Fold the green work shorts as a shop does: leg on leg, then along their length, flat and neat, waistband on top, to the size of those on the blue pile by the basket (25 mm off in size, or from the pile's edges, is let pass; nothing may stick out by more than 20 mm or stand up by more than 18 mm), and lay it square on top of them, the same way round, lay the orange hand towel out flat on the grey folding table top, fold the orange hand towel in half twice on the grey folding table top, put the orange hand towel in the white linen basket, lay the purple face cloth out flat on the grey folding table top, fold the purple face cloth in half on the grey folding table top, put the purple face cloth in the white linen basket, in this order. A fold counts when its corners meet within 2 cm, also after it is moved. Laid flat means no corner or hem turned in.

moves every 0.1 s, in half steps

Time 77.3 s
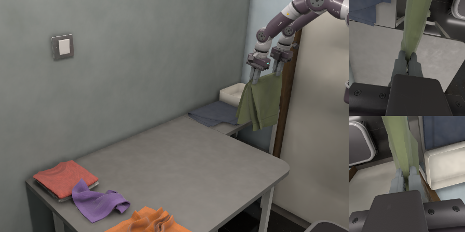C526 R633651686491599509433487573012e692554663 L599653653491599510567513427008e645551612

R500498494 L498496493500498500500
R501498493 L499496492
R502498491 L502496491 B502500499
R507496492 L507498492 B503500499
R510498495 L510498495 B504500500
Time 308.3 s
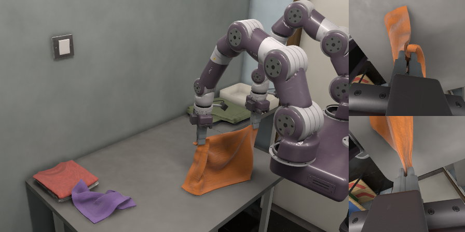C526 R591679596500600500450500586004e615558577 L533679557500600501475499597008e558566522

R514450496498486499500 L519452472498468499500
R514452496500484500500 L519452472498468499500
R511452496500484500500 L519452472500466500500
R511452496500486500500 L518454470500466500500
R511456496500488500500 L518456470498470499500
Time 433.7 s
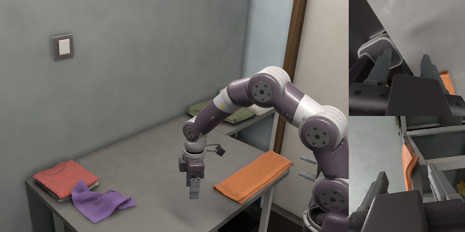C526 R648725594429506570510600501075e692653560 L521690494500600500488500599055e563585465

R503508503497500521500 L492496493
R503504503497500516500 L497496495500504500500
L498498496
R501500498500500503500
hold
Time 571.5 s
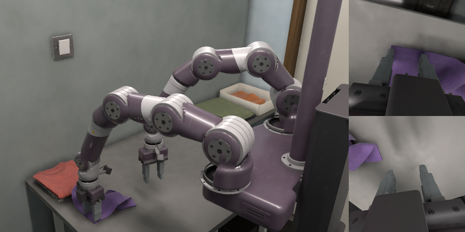C526 R487702530500600500588500548046e530590526 L436725504501600500428501569046e469609485

L502502501
L503502500
L503502500
L503504500
L503504500
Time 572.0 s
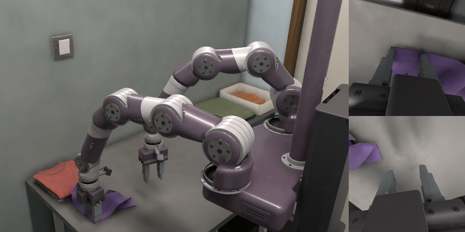C526 R487702530500600500588500548046e530590526 L436726504501600500428501569046e469610485

L503502500502500501497
L503504500502500501496
L500502500499500502496
L499502502
L499502504500500500495
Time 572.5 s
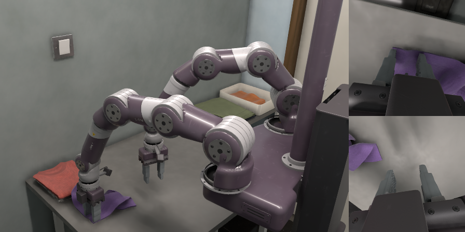C526 R487702530500600500588500548046e530590526 L436726504500600500428500569034e469610485

L499502504
L497504503500500500495
L497502503
L499502504500500500495
L499504504
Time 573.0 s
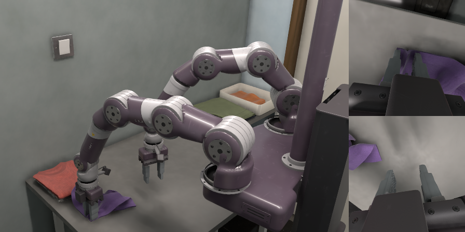C526 R487702530500600500588500548046e530590526 L435726505500600500428500569024e469611485

L499502504500500500495
L499504504
L499502504500500500495
L499502504
L499504504500500500495
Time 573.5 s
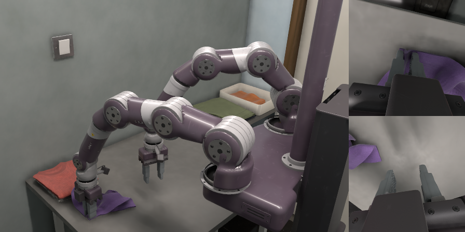C526 R487702530500600500588500548046e530590526 L434726506501600500428500569010e469612486

L499502504
L499502504499500502496
L497504503
L499504504
L499502504
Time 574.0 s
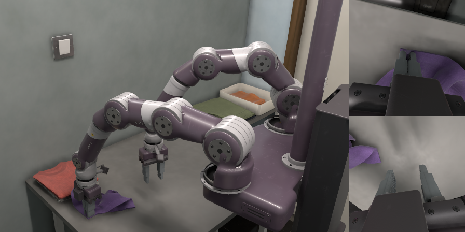C526 R487702530500600500588500548046e530590526 L433726507500600500428500569006e470614486

hold
L502504501502500501490
hold
L503502500
hold
hold
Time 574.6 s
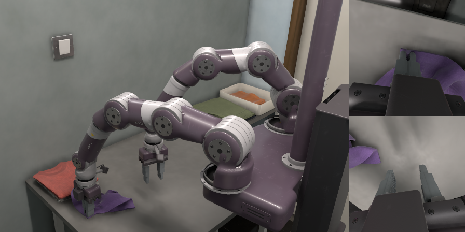C526 R487702530500600500588500548046e530590526 L433726508500600500428500569004e470614486

L503496500501502498500
L502488501503502497500
L502478501505500497500
L502470501508500497500
R504498498 L502464504511500494500
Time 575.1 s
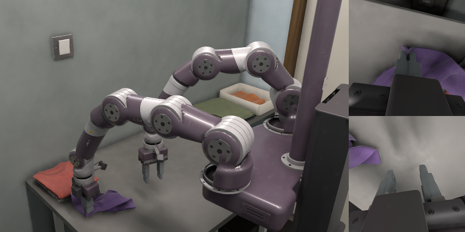C526 R487702530500600500588500548046e530590526 L432722508502600505428498569004e469610485

L502462507512500492500
L499462510512500492500
L499464510512500492500
L497464513515500492500
L500468516516500490500
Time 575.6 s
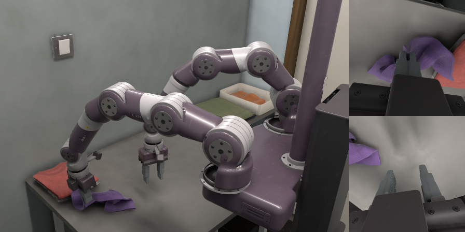C526 R487702530500600500588500548046e530590526 L431713511510598518428495569004e467604481

L499468520516498490500
L497468521518498492500
L499470523518498492500
L499476523515498492500
L499482520514498493500
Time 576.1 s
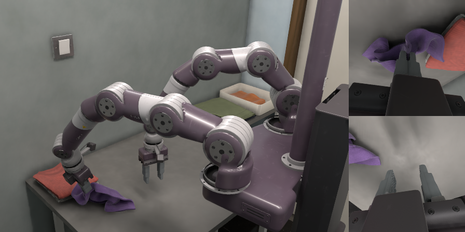C526 R487702530500600500588500548046e530590526 L430706517517593532426491567004e466603478

L498486514510498495500
L502492507
L503496503503500500500
hold
hold
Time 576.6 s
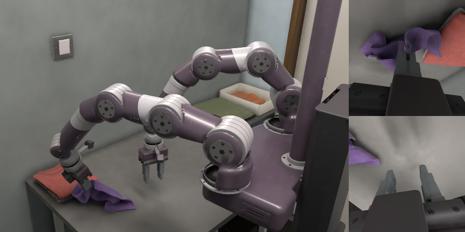C526 R487702530500600500588500548046e530590526 L430704518519592535426490566004e466604477

hold
R491498492500504500500
R477500483500508500500
R464502474500514500500 L503498500503498500500
R454504468500518500500 L501498498504498498500
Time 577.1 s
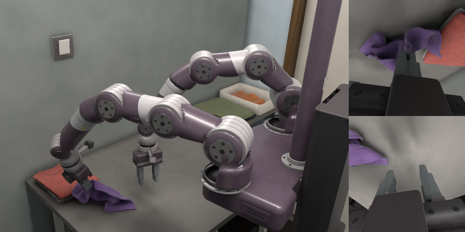C526 R481702525500600500591500541046e528592524 L430705518519591536425490565004e466604477

R449508464502518501500 L501498498505500497500
R449512464502518501500 L503498500505500497500
R454516468499518502500 L504496501504500498500
R460518470499516502500 L504496501504500498500
R468522475499512502500 L503496500505498497500
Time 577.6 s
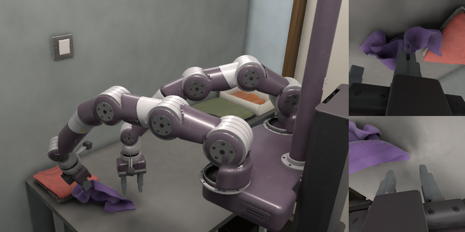C526 R468707516501600500597499526046e522604518 L430705518522589540425489565004e465605476

R474524481499510502500 L503498500505498497500
R484526488 L502498501505498497500
R492528493500504503500 L502498501505500497500
R498532499 L503498500505500497500
R500536500 L503498500505498497500
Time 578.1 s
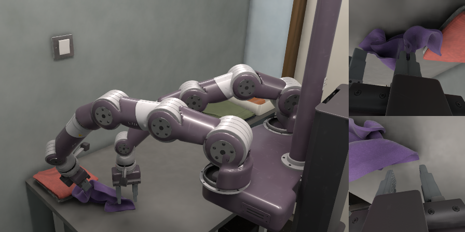C526 R464715514500600500598500521046e520615516 L430705518524586544424489564004e464607474

R503532500 L503496500504498498500
R503524500 L503498500504500498500
R503512500
hold
hold
hold
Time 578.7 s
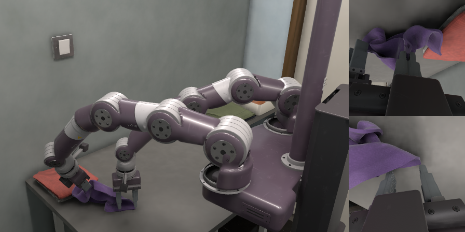C526 R464720514500600500598500521046e520620516 L430705518526585546424489564004e464608473

R505502504
R505508510
R505510512
R502510513
R502510510
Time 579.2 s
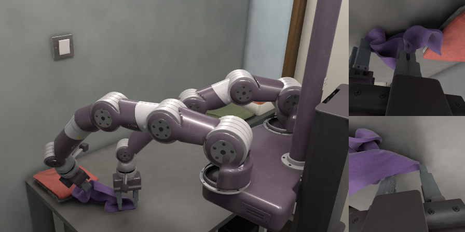C526 R465723517500600500598500521046e520622518 L430705518525585546424489564004e464608473

R502510510500500500497
R500504506500500500496
hold
hold
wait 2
R504498501500500500503
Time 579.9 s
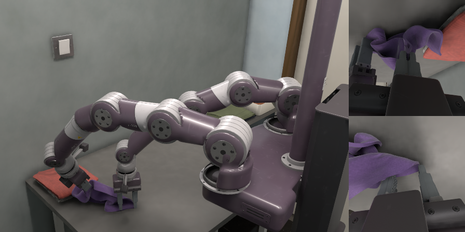C526 R464724517500600500598500521042e520624518 L430705518526585546424489564004e464608473

hold
R503498500500500500497
hold
hold
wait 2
R504502501
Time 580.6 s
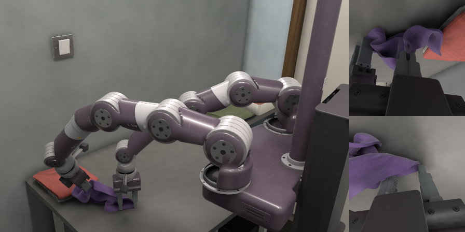C526 R464724517500600500598500521042e520625518 L430705518526585546424489564004e464608473

R503504500500500500503
R502504501
R503504500
R503504500500500503497
R503504500500500500490
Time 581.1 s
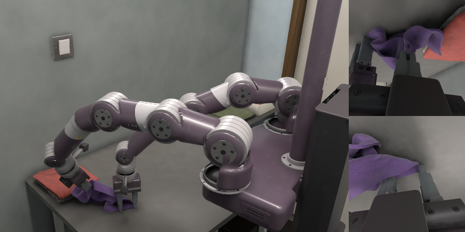C526 R464725517500600500598500521042e520626518 L430705518525585546424489564004e464608473

R504504501500500500500
R504502501500500500504
R503504500
R500504500500500500495
R498502499
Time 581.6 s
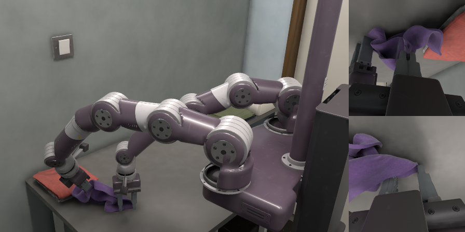C526 R464725517499600500598500521036e520627518 L430705518525585546424489564004e464609473

R498504499498500499490
R498504499
R500502500500500500497
R498504499
R498504499500500500495
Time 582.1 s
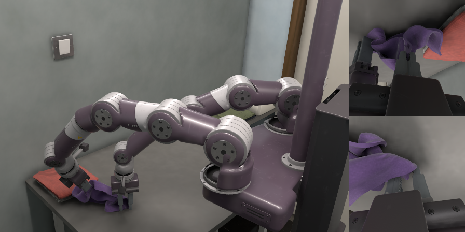C526 R462725517500600500598500521023e520629518 L430705518525585546424489564004e464609473

hold
R500504500500500500495
R498504499
R498504499500500500496
R498504499
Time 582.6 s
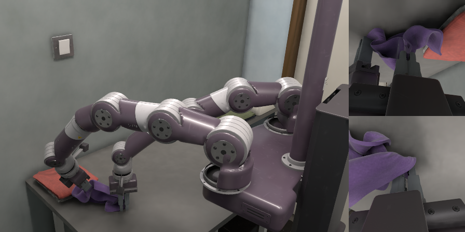C526 R461725517499600500598500521009e520631518 L430705518525585546424489564004e464609473

R500502497498500499497
R500504497
R500504500
R500504500
R500504500
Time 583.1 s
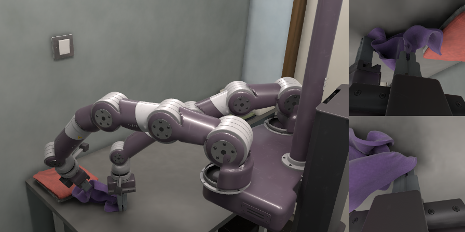C526 R460725517500600500598500521005e520634518 L430705518525585546424489564004e464609473

hold
hold
hold
hold
hold
R507494501500494500500 L506490500499500502500
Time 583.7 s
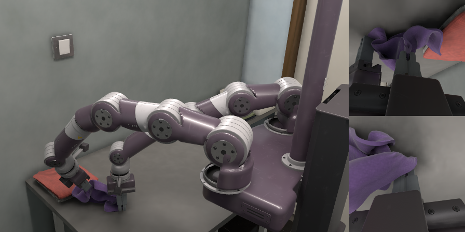C526 R459725517500600500598500522005e520634518 L430705518525585546424489564004e464609473

R513484503500490500500 L511480496497500503500
R518472507500486500500 L515470495495500503500
R521460510500482500500 L521464494493502502500
R524454512500478500500 L524460494493502502500
R525452514500474500500 L525460492493502505500
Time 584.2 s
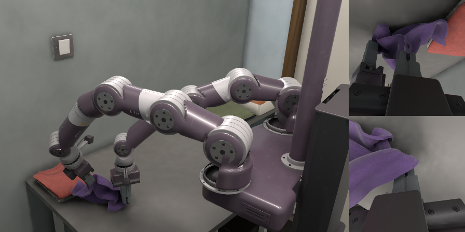C526 R463717519500600500593500537005e520620519 L434696516524588541425490565004e466597474

R524454515500472500500 L522462493493502505500
R521456518500470500500 L521466494492500503500
R521456518500468500500e498440511 L520470496492500503500e506480505
R521456518500468500500 L518472497493502505500e516468506
R521458518501468498500e499472507 L518474497495502506500e515466505
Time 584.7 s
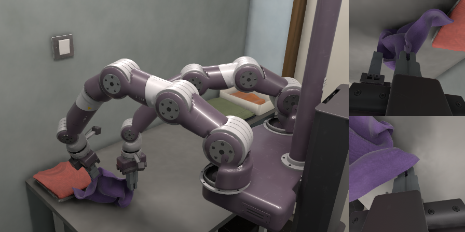C526 R469705524499600500578500562005e521603522 L439688515520592535426491566004e471586475

R521458518501468498500e511462512 L520474496493500505500e507480504
R524462518498466499500 L518476497493500505500e517474504
R523460520498466499500e503480508 L517474499493500505500e516472506
R523462520500468500500e514462512 L516476500493500505500e509486505
R524464521500468500500 L516476503493502505500
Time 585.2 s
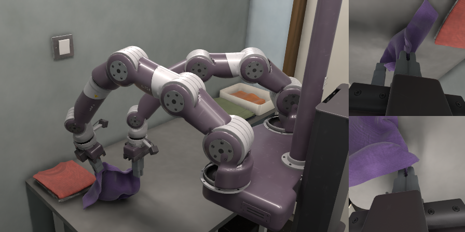C526 R474695529500600500556500583005e525592525 L443683515517594529426492567004e475578477

R524462524500468500500 L517476504493502505500
R526462525500468500500 L519474506493500505500
R527464526500468500500 L520476507493500505500
R525464527500468500500 L519476509493502505500
R525466529501468498500 L521476510493502505500
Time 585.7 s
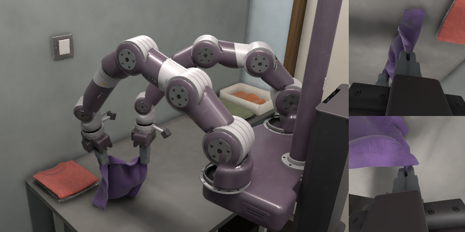C526 R480686536499600500529500596004e530581529 L447677516513597523427493568004e481571479

R525466532501468498500 L519476511493500505500
R525466532500468500500 L522478511492500503500
R525468532500468500500 L522478511492500503500
R525470532500468500500 L521480513493502505500
R524470534500468500500 L521482513493502505500
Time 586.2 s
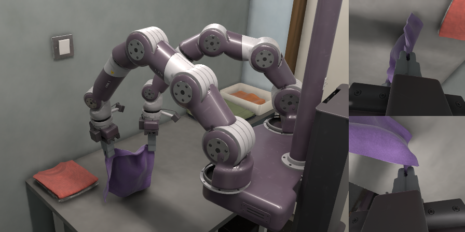C526 R486678545499600500499500600004e535573533 L452671520509598516428495569004e487566481

R524472534500468500500 L521484513492500503500
R524474534501468498500 L519484514495500503500
R524476534501468498500 L517486514495500503500
R521476534500468500500 L517486514493500505500
R520476535500468500500 L517486517492500503500
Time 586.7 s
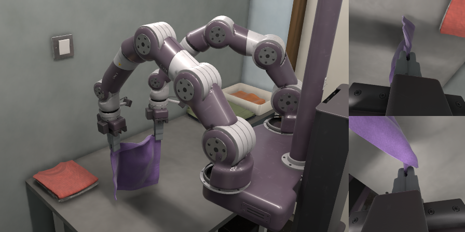C526 R491671554500600500469500595004e541568538 L456668524505599510428497569004e492563485

R518476537500468500500 L517488520493502502500
R520478538500468500500 L514490520495502503500
R519480540500468500500 L513490522495500503500
R516480540500468500500 L514490523493500502500
R516482540503468500500 L513490522493500502500
